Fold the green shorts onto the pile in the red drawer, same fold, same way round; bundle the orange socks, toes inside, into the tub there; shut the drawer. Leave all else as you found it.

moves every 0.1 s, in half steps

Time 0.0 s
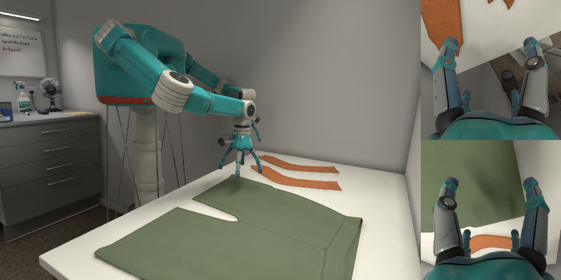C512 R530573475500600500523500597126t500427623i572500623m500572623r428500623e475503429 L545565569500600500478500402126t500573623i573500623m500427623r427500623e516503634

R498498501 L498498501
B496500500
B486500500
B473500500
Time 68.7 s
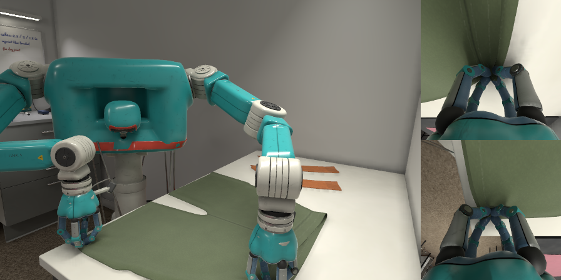C512 R429589382500600499521499402004t500490620i508500620m500508619r489500619e357537389 L532588349501600500598499521007t500512620i508500618m500491619r492500619e538521420

R503488503 L502488506
R504480505m500474479 L502480509
R507472508 L502474509r526500479
R507470508 L504470507t500481487
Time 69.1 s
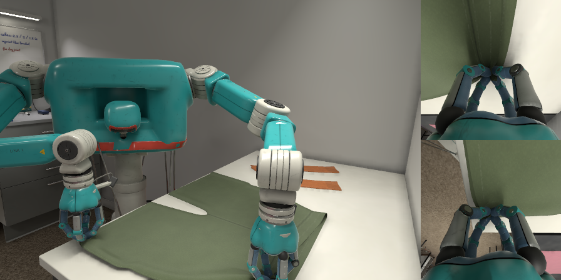C512 R430584383500600499521499402004t500490620i508500620m500507619r489500620e357536388 L533585351501600500598499521006t500511620i508500618m500491619r492500619e541520422

R507470508 L504468507
R505470509 L502470509i474500480m500527478r526500478
R504472507 L502472509
R502476506 L502476509
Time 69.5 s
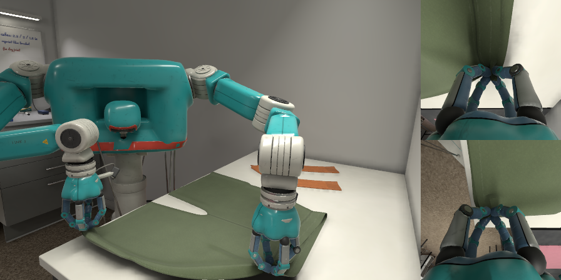C512 R431579384500600499521499402004t500490620i508500620m500507619r489500620e359534387 L533579352501600500598499521006t500511620i508500618m500491619r492500619e544518423

R504482505 L502480506
R504488505 L501486504
hold
R500496503
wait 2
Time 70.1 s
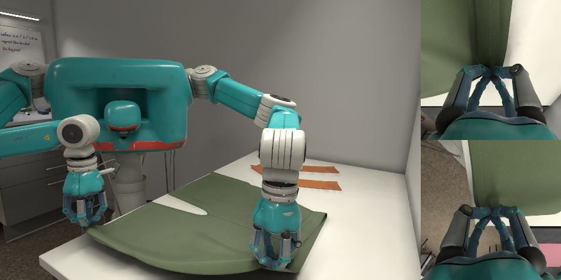C512 R432577384500600499521499402004t500490620i508500620m500507619r489500620e360533387 L534577353500600500598500521006t500511620i508500618m500491619r492500619e545517424

hold
R501494504 L501494504499500498500
R504488507503500500500 L501492507497500497500
R508482512504500499500e506482492 L503486510495500494500
R510476515506500498500e508470485 L506482513492500491500
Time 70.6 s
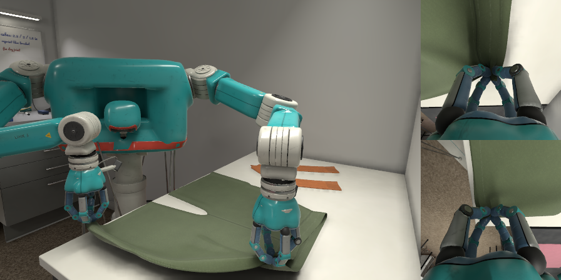C512 R433575386500600501521501402004t500490620i508500620m500507619r489500620e360531386 L534576354503600498598498521006t500511620i508500618m500491619r492500619e547516426

R513472518507500499500e511474488 L509478516492500488500
R514470522508500501500e516484494 L507478518492500488500
R514468522507500499500e515480493 L507478518491500487500
R514468522507500499500e514472488 L508478519491500487500
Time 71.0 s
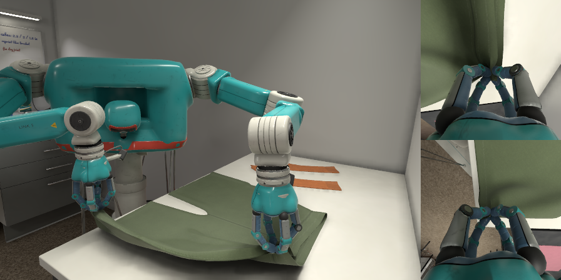C512 R436569390501600506522506403003t500490620i508500619m500507619r489500619e363526384 L536572357512599491597490522006t500511620i508500618m500491619r492500619e553514430

R515470521509500498500e513476491 L508478519491500487500
R515470521509500498500 L508478519491500487500
R514468522507502499500 L507478518492500488500
R514468522507500499500 L507476518492500488500
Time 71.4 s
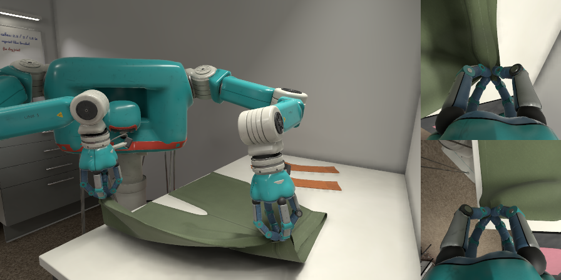C512 R439563394502599512521512403003t500490620i508500619m500507619r489500619e367522382 L538567361522596485596482522006t500511620i508500618m500491619r492500619e557512434

R515468521507500499500e516478494 L507476518491500487500
R514470522508500501500e513466491 L507478518491500487500
R513470521507500499500e513474494 L507480518492500488500
R513474518507500499500e511488498 L507482515494500490500
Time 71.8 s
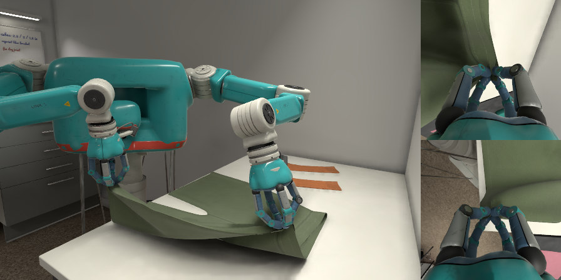C512 R442557399502598518521517404003t500491620i508500619m500507619r489500619e370517381 L540563364531593479594474524006t500511620i508500618m500491619r492500619e560509437

R509480513 L505486512495500491500
R505486509503500500500 L502488506498500494500
R502492506502500499500
hold
